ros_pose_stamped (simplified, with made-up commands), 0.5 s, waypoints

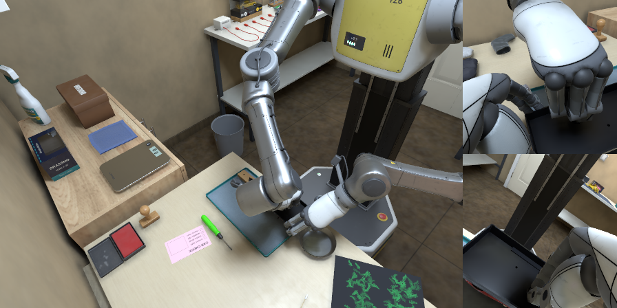R 536 72 68, -10 -5 -99, -99 0 10, 0, tips 18 45 134, 18 58 134, 7 49 67, -11 47 60. L 521 128 59, -4 -46 -89, -100 -1 4, 82, tips 11 -2 134, 26 -100 136, 7 -101 135, -11 -47 60. Base. Camera 919 392 777, -40 -59 -70, -77 63 -8
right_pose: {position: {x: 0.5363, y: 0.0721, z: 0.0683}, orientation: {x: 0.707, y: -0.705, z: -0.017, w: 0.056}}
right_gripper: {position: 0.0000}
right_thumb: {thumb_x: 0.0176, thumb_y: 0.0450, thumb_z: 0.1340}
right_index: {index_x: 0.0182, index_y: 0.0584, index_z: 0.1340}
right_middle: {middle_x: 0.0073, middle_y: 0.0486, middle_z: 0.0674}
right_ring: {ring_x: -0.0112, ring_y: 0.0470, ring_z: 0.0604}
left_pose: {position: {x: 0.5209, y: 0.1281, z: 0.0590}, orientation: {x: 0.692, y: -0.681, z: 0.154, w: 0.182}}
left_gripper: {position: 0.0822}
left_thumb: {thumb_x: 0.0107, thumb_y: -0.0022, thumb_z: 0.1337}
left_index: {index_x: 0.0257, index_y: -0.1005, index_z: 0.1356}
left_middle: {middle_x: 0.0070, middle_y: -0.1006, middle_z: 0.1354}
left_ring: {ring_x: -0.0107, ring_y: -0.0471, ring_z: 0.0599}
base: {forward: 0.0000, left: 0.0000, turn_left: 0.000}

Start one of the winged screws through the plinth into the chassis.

right_pose: {position: {x: 0.5354, y: 0.0718, z: 0.0666}, orientation: {x: 0.527, y: -0.849, z: -0.012, w: 0.045}}
right_thumb: {thumb_x: 0.0186, thumb_y: 0.0558, thumb_z: 0.1297}
right_index: {index_x: 0.0196, index_y: 0.0494, index_z: 0.1301}
right_ring: {ring_x: -0.0112, ring_y: 0.0471, ring_z: 0.0604}
left_pose: {position: {x: 0.5207, y: 0.1273, z: 0.0592}, orientation: {x: 0.696, y: -0.679, z: 0.151, w: 0.177}}
left_gripper: {position: 0.0679}
left_thumb: {thumb_x: 0.0107, thumb_y: -0.0341, thumb_z: 0.1317}
left_index: {index_x: 0.0257, index_y: -0.0855, index_z: 0.1366}
left_middle: {middle_x: 0.0069, middle_y: -0.0850, middle_z: 0.1343}
left_ring: {ring_x: -0.0106, ring_y: -0.0465, ring_z: 0.0603}
base: {forward: -0.0002, left: -0.0003, turn_left: 0.000}
